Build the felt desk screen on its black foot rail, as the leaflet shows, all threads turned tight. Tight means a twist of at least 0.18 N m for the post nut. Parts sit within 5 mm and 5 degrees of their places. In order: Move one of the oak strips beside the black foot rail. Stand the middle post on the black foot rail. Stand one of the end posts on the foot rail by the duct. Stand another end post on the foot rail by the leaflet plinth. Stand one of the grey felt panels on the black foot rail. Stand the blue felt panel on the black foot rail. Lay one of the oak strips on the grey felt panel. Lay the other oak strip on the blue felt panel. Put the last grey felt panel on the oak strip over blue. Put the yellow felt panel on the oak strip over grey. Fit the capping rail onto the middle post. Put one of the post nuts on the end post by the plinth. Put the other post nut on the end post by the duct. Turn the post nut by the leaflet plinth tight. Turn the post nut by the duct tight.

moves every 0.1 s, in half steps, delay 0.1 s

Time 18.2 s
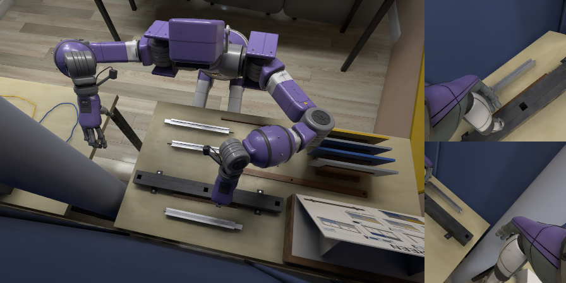C565 R404671339500600500494500400096t515488623i521606624m504606625r487607622e367661415 L498701294502597524526476594020t515471625i524436625m507436625r490459566e573665334

L490524518503490492500
L495518507
L498506502
hold
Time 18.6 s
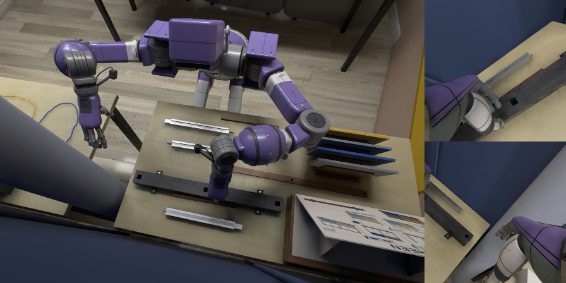C565 R404671338500600500494500400096t515488623i521606624m504606625r487607622e367661415 L496705298505596526519473594020t515471625i524436625m507436625r490459566e569665332

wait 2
Lt500505501i500494502m499503498
Lt500517502i498480503m499515486
Lt500531501i495468501m499521468
Lt500535498i495467497m500515459
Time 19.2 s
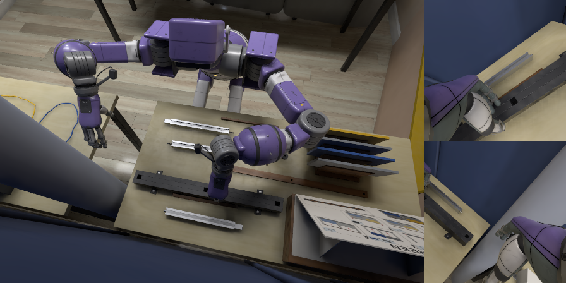C565 R404671338500600500494500400096t515488623i521606624m504606625r487607622e367661415 L496705298505596527519473594030t515480626i523424628m506445617r490459566e569665332

Lt500527496i494477495m500506464
Li495489497m501500481
Lm501500492
hold
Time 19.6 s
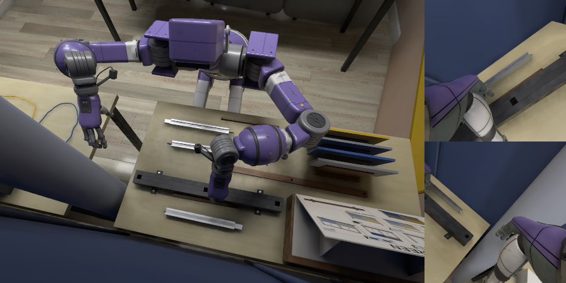C565 R404671339500600500494500400096t515488623i521606624m504606625r487607622e367661415 L496705298505596527519473594070t515511623i516396624m506456576r490459566e569665332

hold
Li500499500
hold
hold
hold
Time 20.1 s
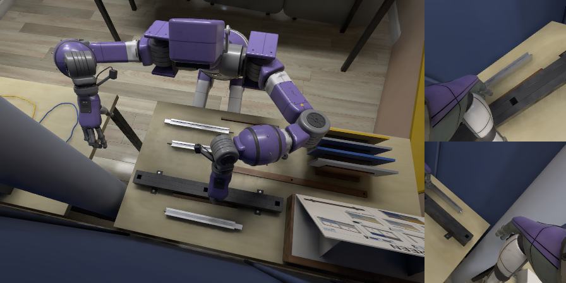C565 R404671338500600500494500400096t515488623i521606624m504606625r487607622e367661415 L496705298505596526519473594072t515512623i515394624m507456575r490459566e569665332

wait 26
L500516500
L500532502e504508501
L500540502
L500534502500500500500
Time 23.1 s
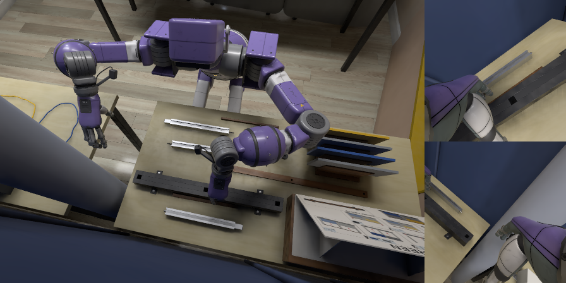C565 R404671338500600500494500400096t515488623i521606624m504606625r487607622e367661415 L496708298505596527519473594072t515512623i515394624m507456575r490459566e570666332

L500530502
L500522502
hold
L502504500
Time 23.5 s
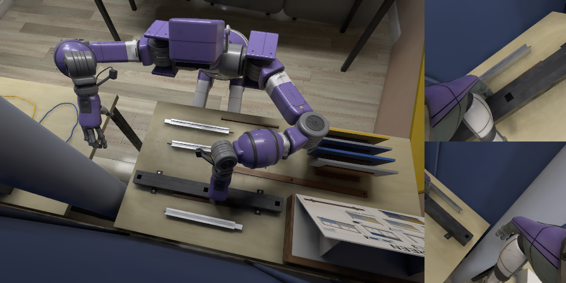C565 R404671338500600500494500400096t515488623i521606624m504606625r487607622e367661415 L496714298505596527519473594072t515512623i515394624m507456575r490459566e570668332

hold
hold
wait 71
L499500504
L499500506
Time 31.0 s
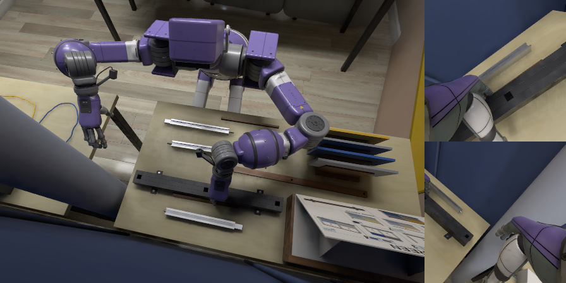C565 R404671338500600500494500400096t515488623i521606624m504606625r487607622e367661415 L496715298505596527519473594072t515512623i515394624m507456575r490459566e570669332

hold
L500504502
hold
hold
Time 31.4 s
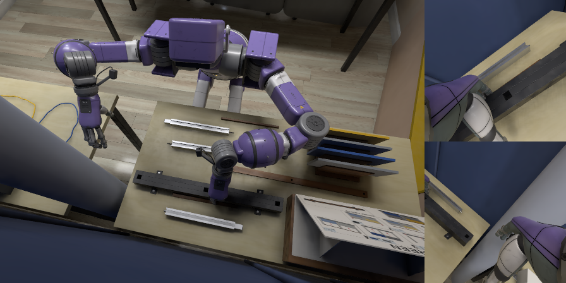C565 R404671339500600500494500400096t515488623i521606624m504606625r487607622e367661415 L496715299505596527519473594072t515512623i515394624m507456575r490459566e571669332

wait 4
Li500501500
hold
L500502500
L500504500
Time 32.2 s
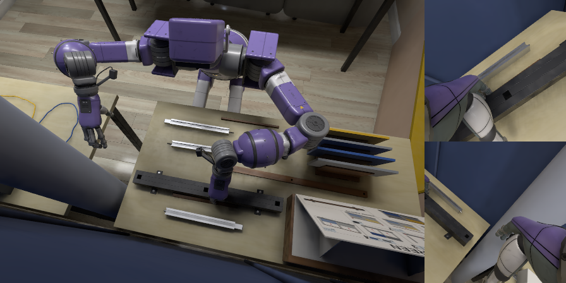C565 R404671339500600500494500400096t515488623i521606624m504606625r487607622e367661415 L496715299505596527519473594072t515512623i515394624m507456575r490459566e571669332

hold
hold
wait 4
L506502497
L511502494i500502500
